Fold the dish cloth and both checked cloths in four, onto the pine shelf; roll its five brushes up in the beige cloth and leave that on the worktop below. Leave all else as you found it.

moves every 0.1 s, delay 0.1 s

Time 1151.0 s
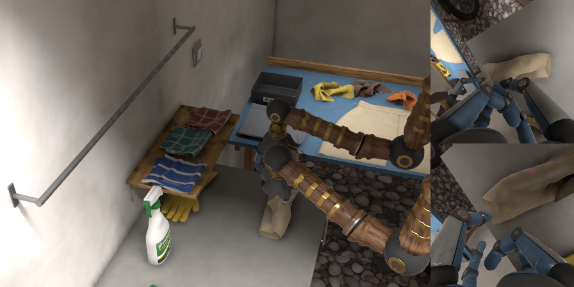C536 R552807624503599510400503499058t500458679i475500613m500535679r424500684e647754582 L555793581517586548515546413000t500506675i475500613m500487679r516500650e618754479

Ri502500508r505500499
Ri504500511r515500500
Ri504500511r515500500
Ri505500511r515500500
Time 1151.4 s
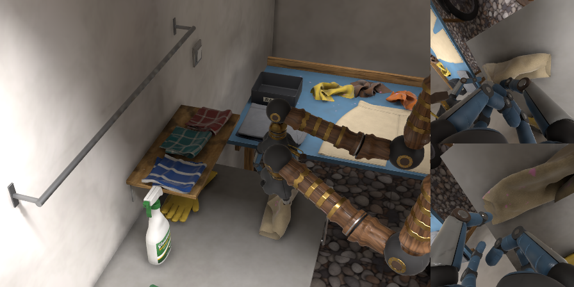C536 R552807624503599510400503499058t500458679i477500621m500535679r428500683e647754582 L555793581517586548515546413000t500506675i475500613m500487679r516500650e618754479

Ri505500511r514500499
Ri506500511r514500498
Ri506500511r514500498
Ri507500511r512500498
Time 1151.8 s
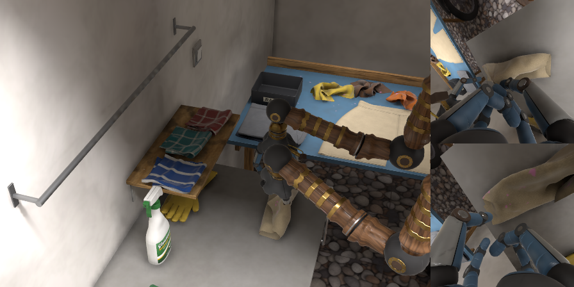C536 R552807624503599510400503499058t500458679i482500632m500535679r442500682e647754582 L555793581517586548515546413000t500506675i475500613m500487679r516500650e618754479

Ri507500510r511500499
Ri508500510r510500499
Ri508500510r510500499
Ri509500510r510500499
